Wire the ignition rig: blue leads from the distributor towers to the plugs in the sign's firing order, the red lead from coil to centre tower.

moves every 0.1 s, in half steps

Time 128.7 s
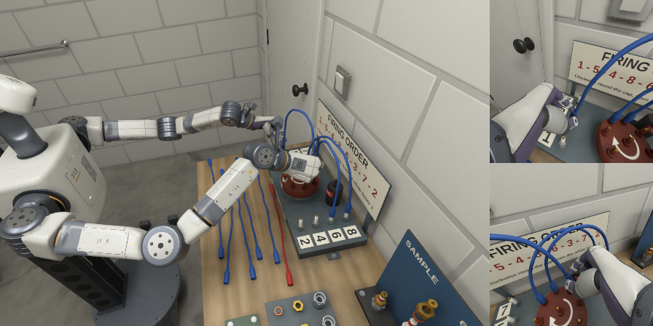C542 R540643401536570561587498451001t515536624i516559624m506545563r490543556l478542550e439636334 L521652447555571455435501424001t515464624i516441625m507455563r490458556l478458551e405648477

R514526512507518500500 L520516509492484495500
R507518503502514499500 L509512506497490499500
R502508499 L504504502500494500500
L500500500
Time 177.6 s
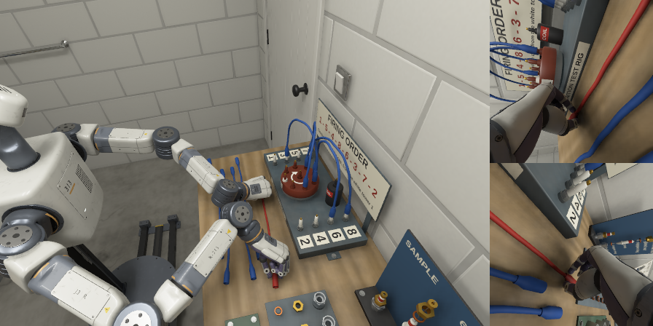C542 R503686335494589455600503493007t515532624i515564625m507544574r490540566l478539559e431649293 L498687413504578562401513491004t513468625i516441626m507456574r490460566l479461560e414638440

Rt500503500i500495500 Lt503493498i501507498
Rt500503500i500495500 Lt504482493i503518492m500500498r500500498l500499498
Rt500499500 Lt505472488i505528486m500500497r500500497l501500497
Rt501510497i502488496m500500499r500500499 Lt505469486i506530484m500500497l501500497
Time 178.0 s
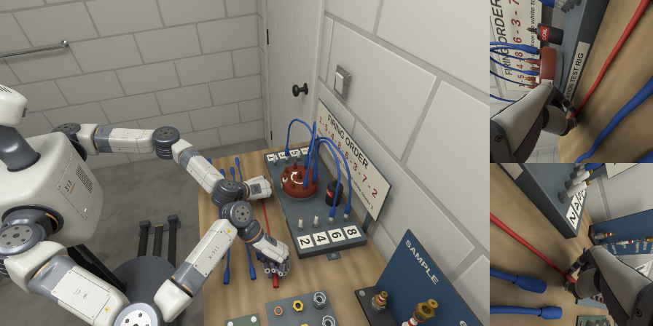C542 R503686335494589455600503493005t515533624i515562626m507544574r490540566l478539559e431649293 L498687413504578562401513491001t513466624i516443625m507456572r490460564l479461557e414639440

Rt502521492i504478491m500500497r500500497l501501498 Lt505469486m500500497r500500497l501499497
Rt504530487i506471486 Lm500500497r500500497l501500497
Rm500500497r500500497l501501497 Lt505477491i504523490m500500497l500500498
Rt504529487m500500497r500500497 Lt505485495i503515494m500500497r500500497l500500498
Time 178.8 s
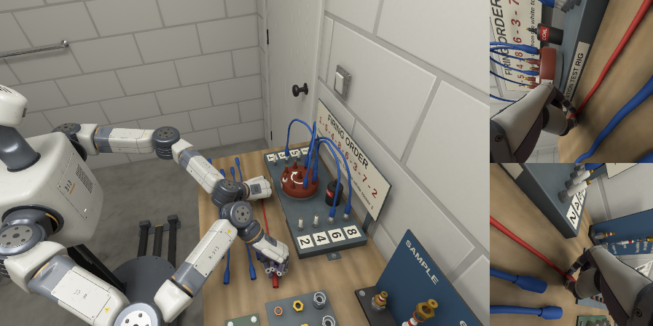C542 R503686335494589455600504493002t515535624i516559625m507544567r491540559l479540554e431649293 L498687413504578562401513491001t513465624i516443626m507456564r490459557l478459552e414639440

L501500502498500501500t505481493i503519492m500499498r500499499l500499499
R500496496507498500500m500500497r499501498l500501498 L502494503491500501500t506478492i504522491l500499499
R499488494517496501500 L501486506483500503500t505485495i503515494m500499499r500499499
R499474491528494500500t503526489i505474488m500501497r500501499l500501498 L501476509473502505500t504486496i503514495r499499499
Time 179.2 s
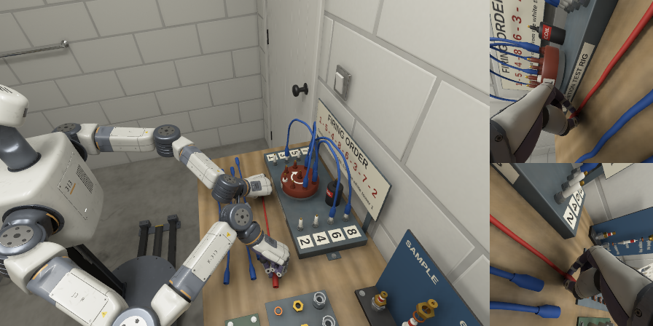C542 R503685335494592462600505495002t515535624i516559625m507544564r490541557l478541552e430648291 L498685413503583556401510490002t514466624i516443626m507455563r490458556l478458551e414638443

R498464489534492498500t503527488i505473487r500501499 L501466509465502505500t503482494i503518493r499499499
R499450491538492498500t503529487i505472486 L501456509461504505500t503479492i503521491r499499499
R499436491538492498500i505472486r500501499 L501446509461504505500t503476490i504523489
R499422494537494492500r500502499 L500436507464504506500t504473489i505526488r500499500
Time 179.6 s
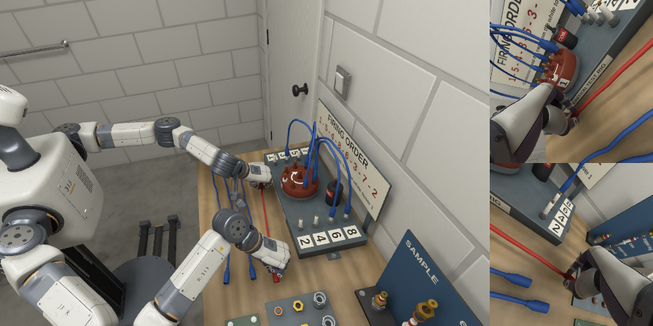C542 R503675334497599487600503502002t516535624i517559625m507545562r490542556l478542551e425647282 L498676414502595532401505491002t515466624i516443625m507455562r489457556l478458551e413636454

R496416498534498487500 L500432504465504505500t504471487i504529485
R494420501533504480500 L501436502470506504500t504469486i506529485e495480531
R491428505529508475500e477488465 L502446499472504503500e495482522
R490438511527512475500 L501456495473504502500t504472488i505527486e497488518
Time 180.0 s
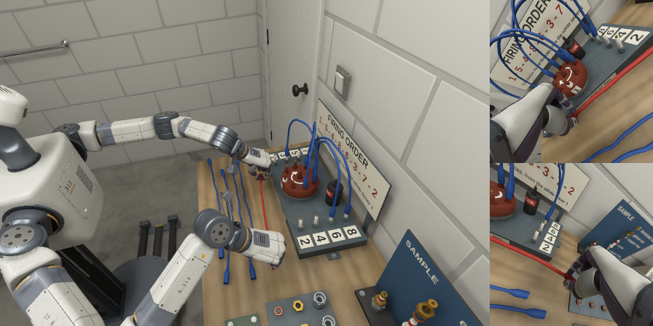C542 R502659336512599509599488498002t515535624i516559625m507545562r490543556l478542551e420644275 L498664413500599511400501493001t513465624i516443625m507455562r490457556l478458551e412632460

R489444513525514476500t503523491i504478490 L500462493475502501500t504480493i503520492
R491454520526516477500t502514495i502486495 L499470491477500500500t505486496i502514495
R494464525526516477500t502513496i502487496 L500478488474498499500
R504470533529516478500 L504482491473496498500
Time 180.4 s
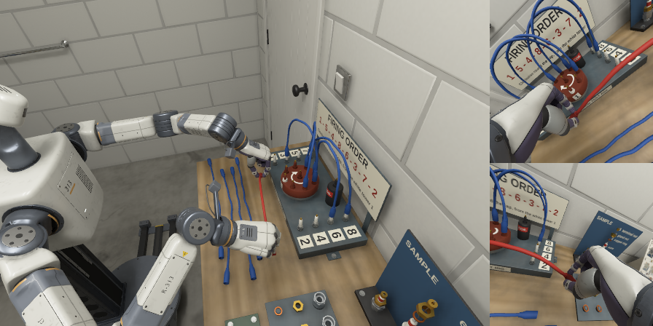C542 R501649341530592524595474483003t515535624i516560626m507545562r490543556l478542551e417645272 L498658410500600492400500493002t513466625i516443626m507455562r490457556l478458551e411632463

R515470540529514478500 L508484493473492498500
R530472550530510480500 L510482497471484499500
R544474558533506480500 L513482502470480497500
R553480561533504485500 L516480507471476494500
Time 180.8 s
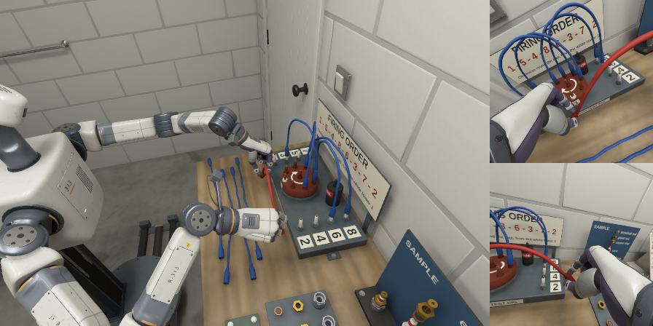C542 R509643352544580541589467470003t515535624i515560626m507545562r490543556l478542551e420650277 L501654409505596473402500482002t514466625i516443626m507455562r490457556l478458551e411634465

R560484564532502488500t502515495i503485494 L518480510473472493500
R564486567530498491500t502518494i503482493e534518561 L521478511475470494500
R565488568528498492500t503521492i504479491e535512565 L524480509477472493500
R565490568527498495500t503524490i504476490 L527478507478472490500
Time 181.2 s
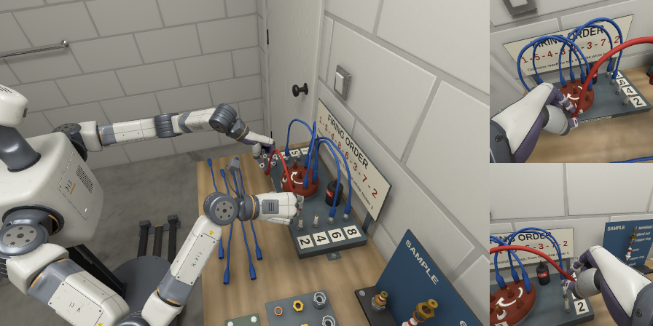C542 R522640367547567557588469464003t515535624i517560625m507545562r490543556l478542551e427654290 L506650411517589458407500462002t514466625i516443626m507455562r490457556l478458551e410636466

R564494571527496498500t504526489i505474488 L529480506478470490500
R563496569526496501500t504528487i504471486 L531480505479470489500e501498495
R563500569525498503500t504528487 L535482504478468487500t502485495
R562502563525498506500 L537484503480468486500
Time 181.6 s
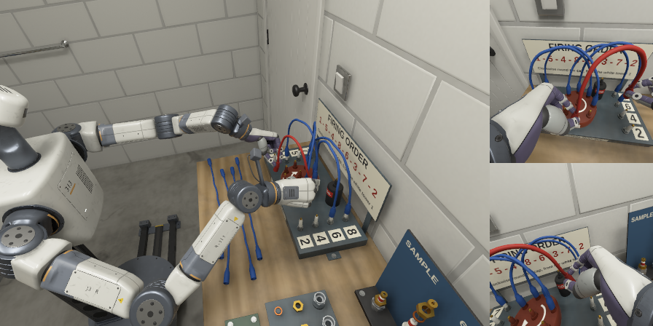C542 R535639382545556570589478461002t515536624i516560625m507545562r490543556l478542551e434655306 L513645412534580451418500443002t514466625i516443626m507455562r490457556l478458551e410636464

R558504561524500509500 L540486501482470485500
R557506556523502512500 L544490499481472484500
R556508550522504513500 L547494500481472481500
R561508536518510515500 L549504501481472481500t501482494i503518493
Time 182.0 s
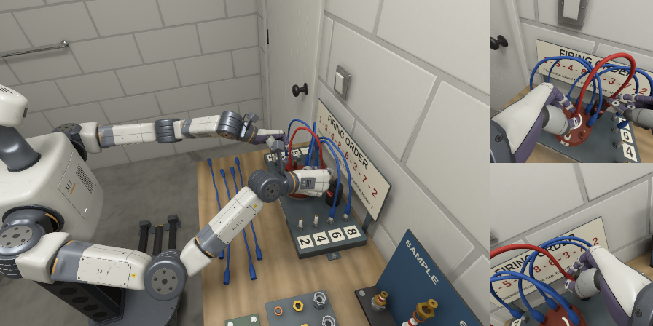C542 R546640393541547578590492457002t515536624i516560625m507545562r490543556l478542551e438651323 L523643412553568450431500427002t514466625i516443626m507455562r490457556l478458551e412638459

R562506521517514516500 L551512500485472483500t501484494i503517493
R553504503511520510500 L539518500491478489500t502481493i504519492e508496463
R539502488504522502500t503529487i506470485 L524518502497486495500t503478492i504522490e505490478
R524500486500520500500 L511512503t503479492e501490495
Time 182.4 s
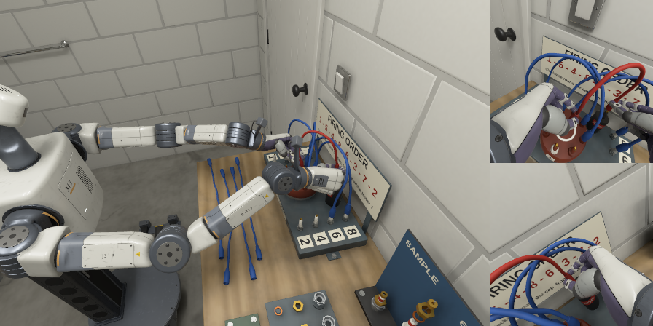C542 R556641393548545575584500446002t515536624i516560625m507545562r490543556l478542551e440642335 L531646413564561454442500419001t512465624i519444626m507455562r490457556l478458551e413637452

R511500491500514500500t503527489i505472487 L505508501t503486495i499514494e502490499
R503500498t503519493i504479492 Lt505486496
Rt502513496i502485495 L500500500
hold
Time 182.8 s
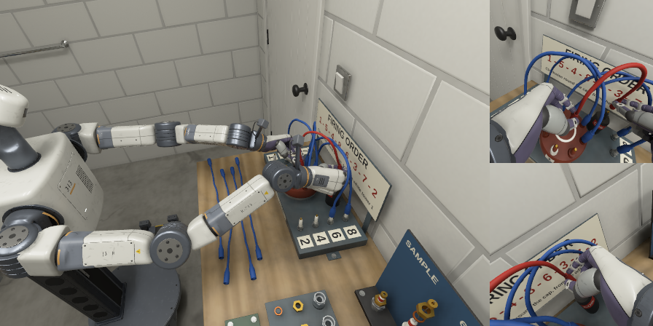C542 R557641393552545573582500442002t513536624i517560626m507545562r490543556l478542551e440641337 L531647413564561454442500419002t513466624i517443625m507455562r490457556l478458551e414636451

Ri500484494
hold
Rt503514495i502483494 Lt503484495
R495504499t504517494i503481493 L499502503t504481493i502517493
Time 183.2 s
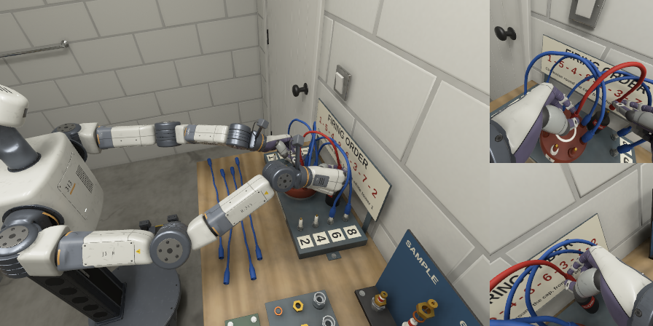C542 R557641393552545573582500442002t513536624i516560626m507545562r490543556l478542551e440641337 L531647413564561454442500419002t514466625i517443625m507455562r490457556l478458551e414636452

R487512498i503480493 L502504508
R488516500 L502506508
R494514501 L502508503
R498512501t503518494i502480492e500502493 L500512500
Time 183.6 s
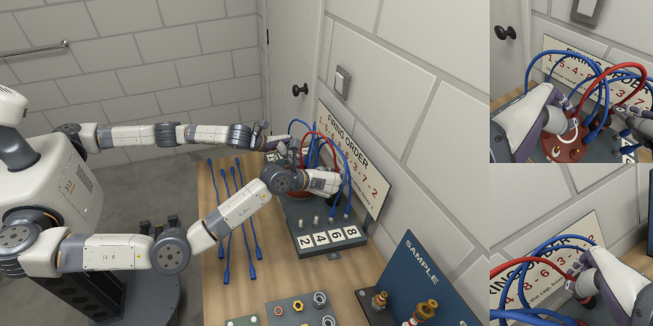C542 R555644393552545573582500442002t513536624i517560626m507545562r490543556l478542551e440645335 L532648414564561454442500419002t514466624i516443625m507455562r490457556l478458551e413637452

R500512500 L500514500
R502510499500500504500 L500512500502498499500
R504510500501500509500 L500510500
R507504500501500513500t504519493i504479492 L499508498503500498500
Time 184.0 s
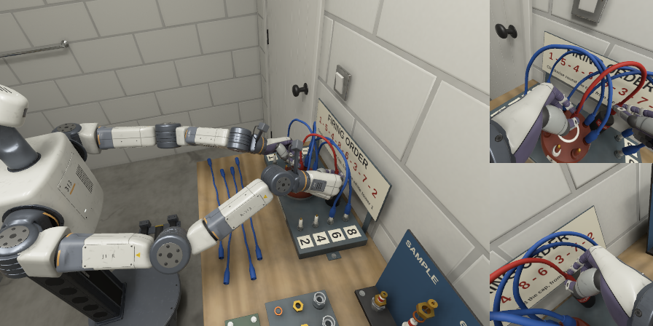C542 R556646393550547573581504442002t513536624i515560626m507545562r490543556l478542551e440644335 L532651414565561455443501418002t514466624i516443625m507455562r490457556l478458551e413638452

R509504499502500515500t504518494i504480492 L497506499
R506502499502500515500t504521493i504477491 L499504498501500497500
R504504500502500511500t504518494i502480492 L499506498501500497500
R504508500501500506500 L500512500
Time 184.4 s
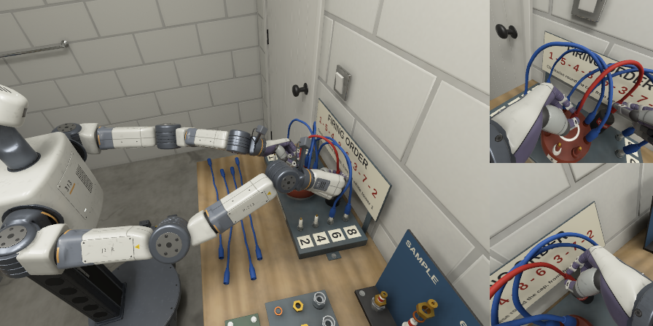C542 R557646393545550574581511442001t513536624i518559626m507545562r490543556l478542551e440638339 L531652413566561455442503418002t514466624i516443625m507455562r490457556l478458551e413640452

R504512500i501480492 L501520502501500502500
R506512499t504521492i502477491 L503530501500498504500t502481493i503518492
R507514500t505525490i504473488 L504538500501494506500t502477491i504522490
R507514500499500503500t505529487i505470485 L504540500501488506500t502473489i505526488e501502483
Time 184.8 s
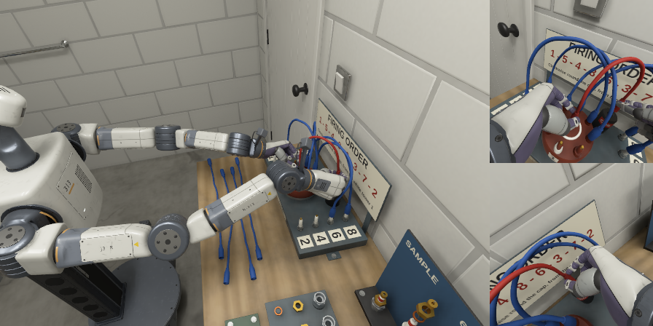C542 R557647393545550574581512442001t514536624i518559626m507545562r490543556l478542551e440637340 L531655414566562457444502417002t516466624i516443625m507455562r490457556l478458551e413641452

R509514499t505533484i504467482 L503542498501484506500t502469486i506529485e505494481
Rt506536482i506464480 L505540497500480504500t501466484i506533482e505486478
Rt507538480i507462478 L505540497501478506500t503463481i507536479e506482471
Ri508462478 L506536499501484506500e504488476
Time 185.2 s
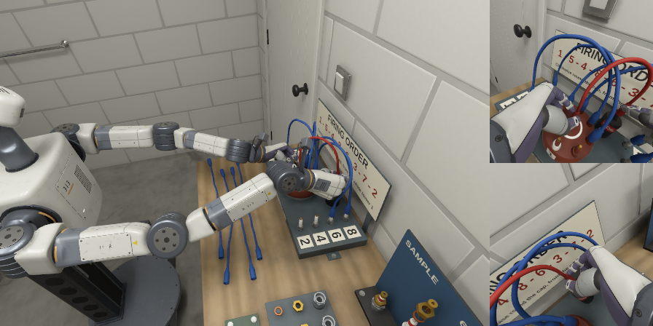C542 R557647392545550574581512442000t513537624i517559626m507545562r490543556l478542551e441636341 L530655414571561466455503411001t517464624i517443625m507455562r490457556l478458551e414637448

R508514502 L506530499500492504500t503463481e504492488
R505512501 L506520499499496503500e502490496
R503510501 L506508499499498503500e501480502
L506506499e500484500
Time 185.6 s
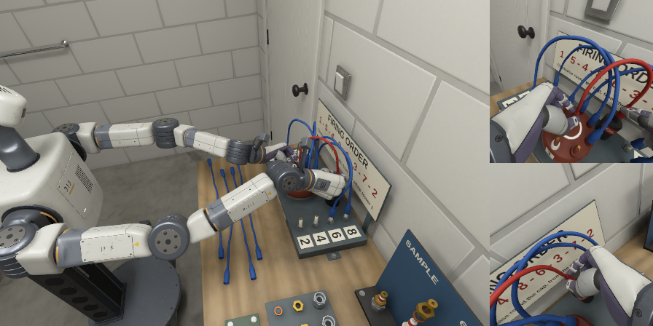C542 R557647393545550574581512442000t512537624i516559626m507545562r490543556l478542551e441637340 L531654413572561468457503410001t515464624i516443625m507455562r490457556l478458551e414633448

R503508498500500500500
L504508500500500500500
L504508500500500500500
hold
hold
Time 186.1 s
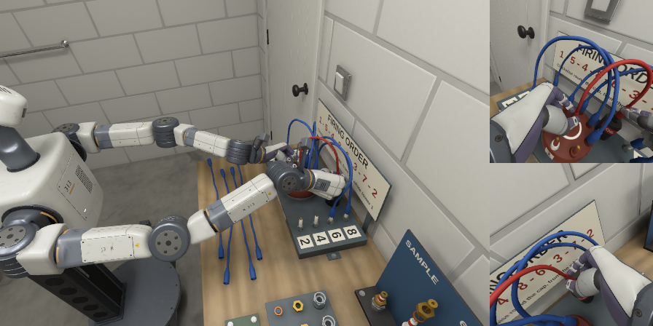C542 R557647393545550574581512443000t512537624i516559626m507545562r490543556l478542551e441638339 L531654413572561468457503410001t515464624i516443625m507455562r490457556l478458551e415633449

hold
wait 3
R501504502498520501500t508537481m500500501 L504504500
R498500504500536500500t506525489i505473487m500499503r500498502l500499501 L504500500500500500500e502490499
R498498504500530500500t504504497i501494496m500499504r500498504l501498505 Le502490499
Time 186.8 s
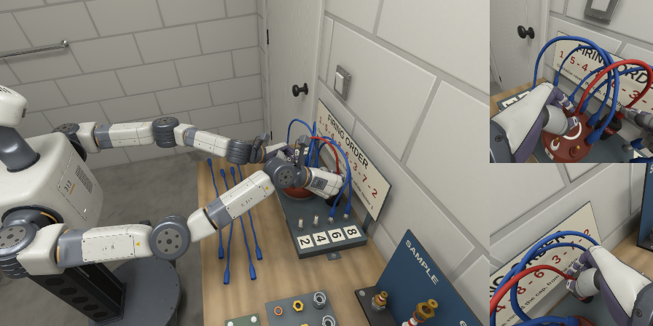C542 R557647393553551568573512433000t511537624i516559626m507545563r490543556l478542551e440638341 L531654413572561468457503410000t515464624i516443625m507455562r490457556l478458551e415632449

Rt504490500i499508499m499499509r500498509l501497506 Lt507463481
Rt504489501i499510500m499499508r500499505l501498507
R499498498t504489501i499510500
R492498491t501495501i500505501m500500503r500500502l500500502
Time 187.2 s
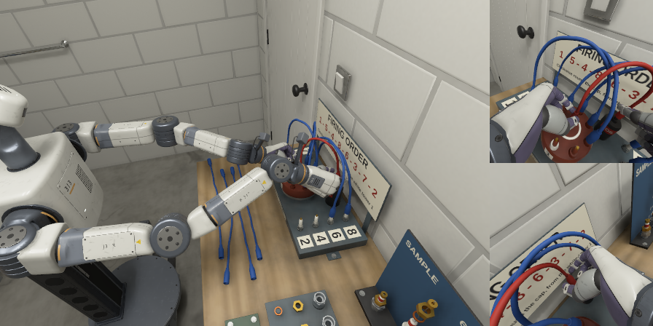C542 R557646393557551565570512429015t515526624i515568625m506543572r490541563l479539559e440638342 L531654413572561467457503410000t515464624i516443625m507455562r490457556l478458551e415631449

R483498480t500499500i500501500m500500502l500500501
R474498469t499501500i500499500
R472498465r500500502
R477500474
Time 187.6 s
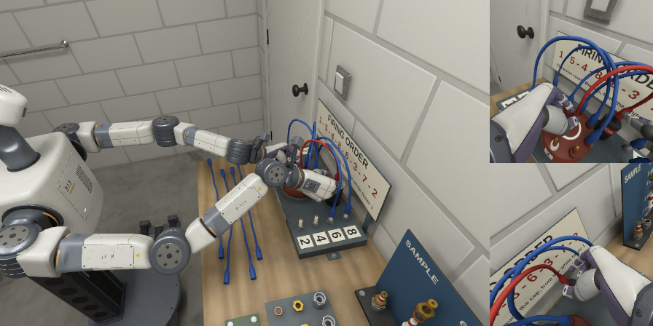C542 R552645387557551565570512429016t515525624i515569625m506543574r490541565l479539559e440645333 L531654413572561467457503410000t515464624i516443625m507455562r490457556l478458551e415631449

R486500485
R494500494i499499500
hold
hold
